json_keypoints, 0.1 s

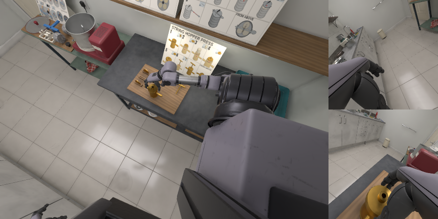R 397 -415 115, -2 19 -98, 100 1 -1, 78, tips 15 0 124, 25 93 126, 5 93 126, -11 40 66, -27 38 59. L 592 425 151, 0 0 -100, -100 0 0, 96, tips 15 12 123, 26 -105 124, 5 -106 125, -16 -106 122, -40 -102 103. Base. Camera 178 -49 892, 11 -29 -95, -94 -34 0
{"right": {"points": [399.0, -437.1, 232.6, 348.0, -415.3, 115.4, 446.1, -414.1, 114.0], "thumb": [15.3, 0.0, 124.3], "index": [24.7, 93.0, 125.7], "middle": [5.0, 93.1, 125.8], "ring": [-11.3, 40.2, 65.8], "little": [-27.0, 37.6, 59.4]}, "left": {"points": [592.1, 424.7, 271.0, 534.0, 424.8, 151.0, 650.0, 424.8, 150.9], "thumb": [15.0, 12.0, 123.1], "index": [25.9, -105.4, 124.4], "middle": [5.0, -106.2, 125.3], "ring": [-16.1, -106.3, 121.7], "little": [-39.7, -102.0, 103.2]}, "base": [0.0, 0.0, 0.000]}

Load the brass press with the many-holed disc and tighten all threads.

{"right": {"points": [410.9, -435.4, 233.2, 355.5, -437.2, 116.0, 442.8, -393.0, 114.9], "thumb": [15.4, 0.1, 124.3], "index": [24.5, 93.4, 125.7], "middle": [5.0, 93.0, 125.8], "ring": [-11.5, 40.0, 65.3], "little": [-27.4, 38.0, 58.6]}, "left": {"points": [592.5, 424.7, 271.2, 534.5, 424.8, 151.2, 650.5, 424.7, 151.2]}, "base": [0.0, 0.1, 0.000]}
